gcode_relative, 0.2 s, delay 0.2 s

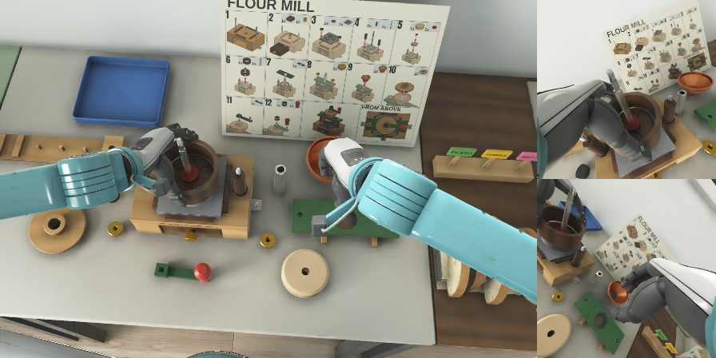R 421 -224 232, 0 0 -100, 97 26 0, 42, tips 15 18 125, 24 75 126, 6 75 125. L 468 27 157, 0 -42 -91, -100 0 0, 96, tips 15 14 122, 21 -111 121, 4 -108 125. Base. Camera 111 -128 918, 42 1 -91, 6 -100 2

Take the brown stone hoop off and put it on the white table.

T1 G91 G1 X0.0 Y0.0 Z0.0 A0.0 B0.0 C0.0 S42.8
T2 G91 G1 X0.0 Y0.1 Z28.7 A0.0 B0.0 C0.0 S92.4
T2 M100 (index) -0.7 1.2 0.7
T2 M100 (middle) 0.8 1.5 0.8
